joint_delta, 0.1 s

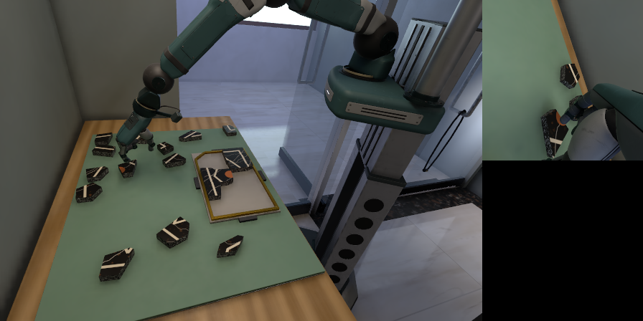R joints -28 68 68 17 -32, 658 311 80, 7 -33 -94, 57 78 -23, 38, tips 15 10 124, 15 83 126, 6 44 75. Torso joints 808. Base. Camera 261 866 515, 13 -82 -56, -97 -23 11

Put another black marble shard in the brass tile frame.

R510532480416625501t500500500i500500500m500499500 B500500500
